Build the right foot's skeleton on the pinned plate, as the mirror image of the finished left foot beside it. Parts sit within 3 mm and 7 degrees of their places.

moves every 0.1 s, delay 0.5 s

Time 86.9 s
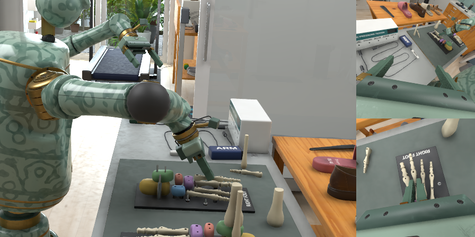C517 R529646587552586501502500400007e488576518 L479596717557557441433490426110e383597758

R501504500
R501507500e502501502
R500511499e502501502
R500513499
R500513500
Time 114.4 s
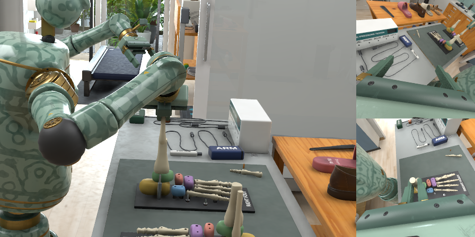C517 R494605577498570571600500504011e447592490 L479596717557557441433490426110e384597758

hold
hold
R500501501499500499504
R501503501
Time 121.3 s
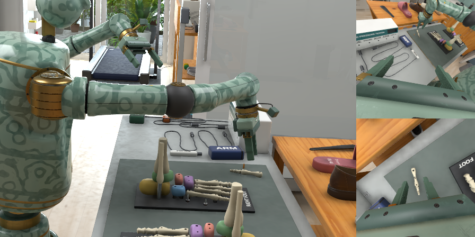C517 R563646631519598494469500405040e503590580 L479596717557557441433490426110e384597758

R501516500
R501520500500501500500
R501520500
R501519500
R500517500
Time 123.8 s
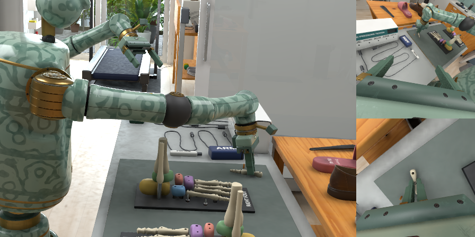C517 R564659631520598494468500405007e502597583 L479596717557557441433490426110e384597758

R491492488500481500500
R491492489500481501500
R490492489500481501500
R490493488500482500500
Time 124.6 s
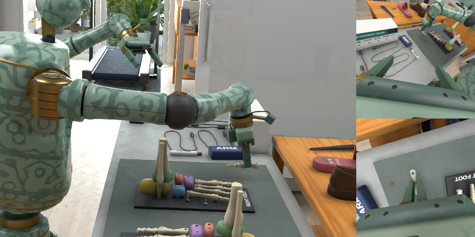C517 R559651625521598501506500400007e504593565 L479596717557557441433490426110e384597758

R490494488500481500500
R490494488500481500500
R490494489500482500500
R491494489500482500500
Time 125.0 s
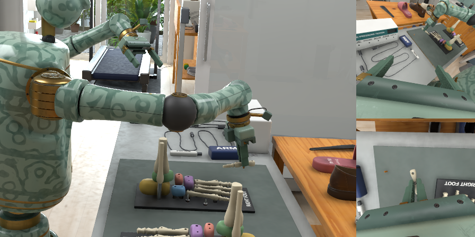C517 R555648620520598507533500406007e504591555 L479596717557557441433490426110e384597758

R490495488500481501500
R490495488500481501500
R490495488500481500500
R490495489500482500500
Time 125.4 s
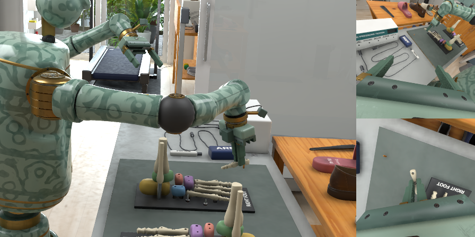C517 R551645615517598512559500419007e502590546 L479596717557557441433490426110e384597758

R490495488500481500500
R490495488500481500500
R489496488500481500500
R489496488500481500500
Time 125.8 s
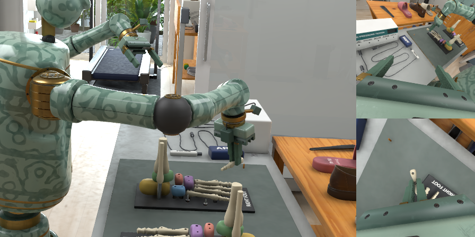C517 R548643610513598517579500438007e500588539 L479596717557557441433490426110e384597758

R490495488500482501500
R490495488500482501500
R490496488500481500500
R489497488500481500500
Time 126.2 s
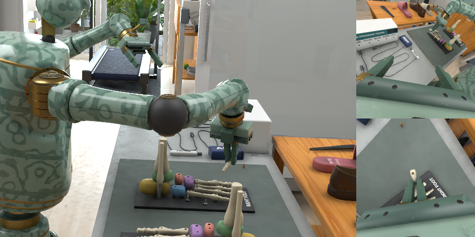C517 R544641605508598520593500463007e498587533 L479596717557557441433490426110e384597758

R490497487500481500500
R490497488500481500500
R490498488500481500500
R489498488499481500500
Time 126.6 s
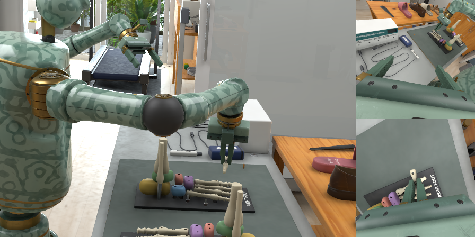C517 R539639599502598521599500489007e495586528 L479596717557557441433490426110e384597758

R490498487499482500500
R490498487500482500500
R490499487500481500500
R490499487500481500500
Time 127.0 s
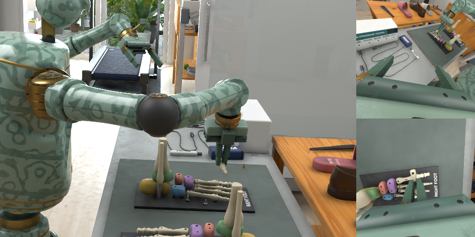C517 R535638594496598521598500518007e493585524 L479596717557557441433490426110e384597758

R490500487500481500500
R489501487500481500500
R489502487500481500500
R490502487500481500500
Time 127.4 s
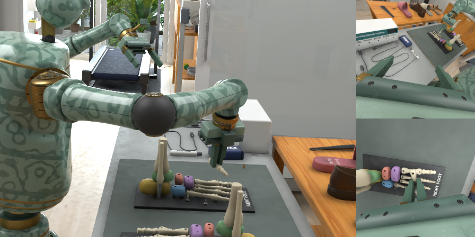C517 R531638588491598519590500544007e490583521 L479596717557557441433490426110e384597758

R491503487499481500500
R490505487499481500500
R490508487500482500500
R491512488500483501500
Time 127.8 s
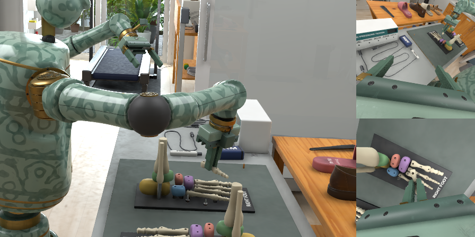C517 R527638583486598516574499568007e488583518 L479596717557557441433490426110e384597758

R492516489500484501500
R494518492499489500500
R496518495499494499500
R499511498500497499500
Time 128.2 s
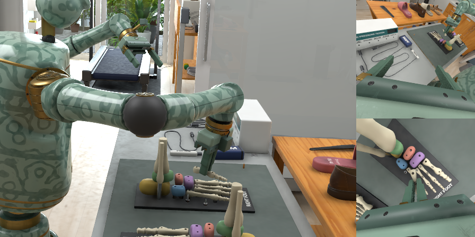C517 R523640577483598511552500586007e486582515 L479596717557557441433490426110e384597758

R499504499
hold
R500499500
R500499500500500500504
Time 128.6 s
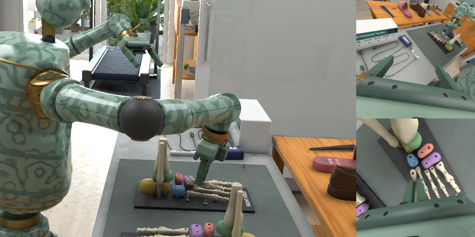C517 R520646573480598507532500595007e484584513 L479596717557557441433490426110e384597758

R500501501
R499503501499500500500
R499506500
R500508500
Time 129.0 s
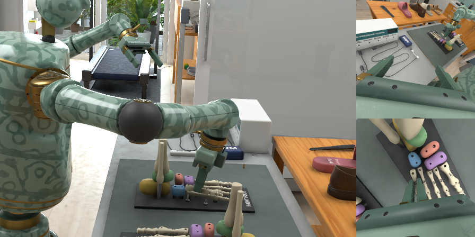C517 R520649572480598506529500596007e484585513 L479596717557557441433490426110e384597758

R500512499
R500513499
R500511500
R500507501
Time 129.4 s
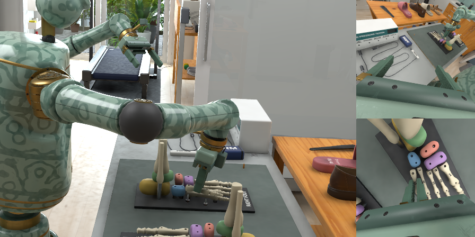C517 R520650572480598506529500596008e484585513 L479596717557557441433490426110e384597758

R500503501
hold
hold
R500501500500500500510
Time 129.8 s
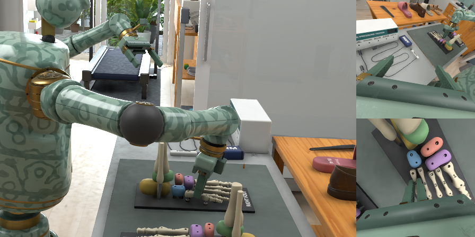C517 R520654572480598505529501596008e485587513 L479596717557557441433490426110e384597758

R500501500500500500507
hold
hold
R500498501
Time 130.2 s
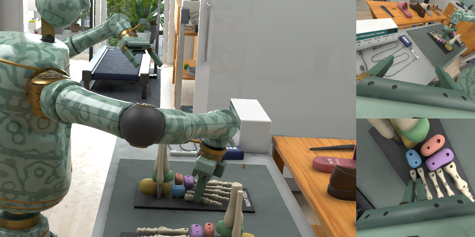C517 R520656572480598505530501596008e485588514 L479596717557557441433490426110e384597758

R500487501
R502474500501500500500
R510461497
R520455493501500500540
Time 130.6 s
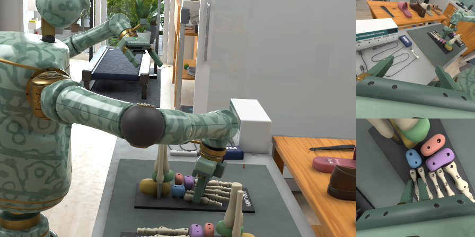C517 R520656572480598505529501596014e485588514 L479596717557557441433490426110e384597758

R528458491500500500540
R530465490500500500540
R526475491500500500525
R519484493
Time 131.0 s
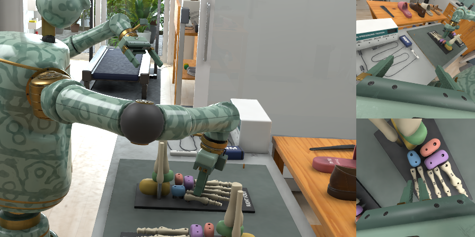C517 R521649572480598505529501596015e485586513 L479596717557557441433490426110e384597758

R510492496
hold
hold
hold
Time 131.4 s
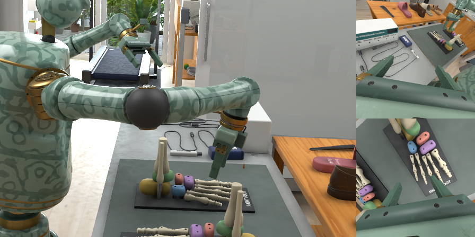C517 R533633568480598506530500596080e487579517 L479596717557557441433490426110e384597758

hold
hold
hold
hold
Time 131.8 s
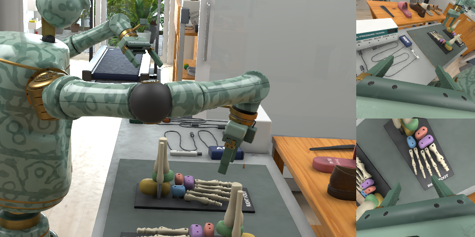C517 R537630567480598506530501596080e489576520 L479596717557557441433490426110e384597758

hold
hold
hold
hold
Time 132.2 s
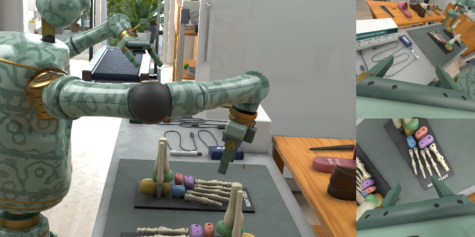C517 R537630567480598505530501596080e489576520 L479596717557557441433490426110e384597758

hold
hold
hold
hold
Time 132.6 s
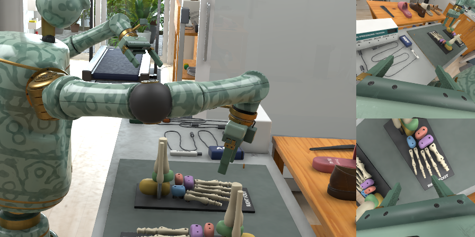C517 R537630567480598505530501596080e489576520 L479596717557557441433490426110e384597758

done
